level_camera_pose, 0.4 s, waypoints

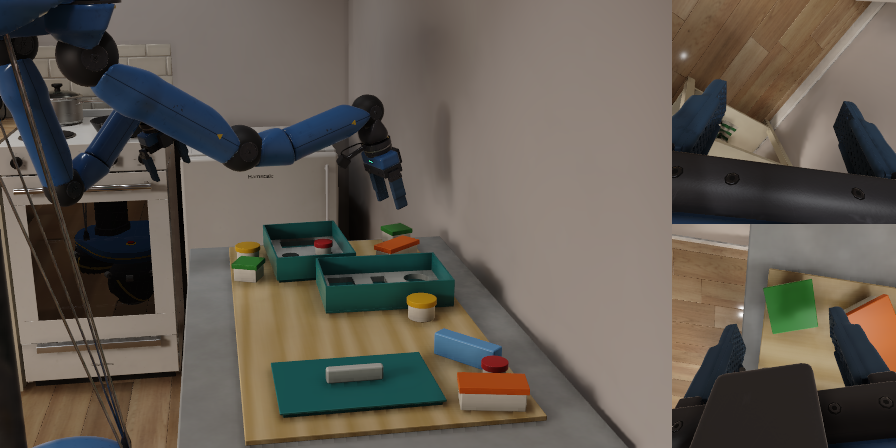R 128 508 1928, 26 96 13, 45 0 -89, 76. L -457 502 2254, 23 93 27, 71 -35 61, 94. Base. Camera 627, 0 28 96, 100 1 0
R532627732526596513545500411076 L386625813523593527571465561094 B500500500

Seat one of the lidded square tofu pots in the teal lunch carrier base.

R535637731526596513545500411076 L386625813523593527571464561094
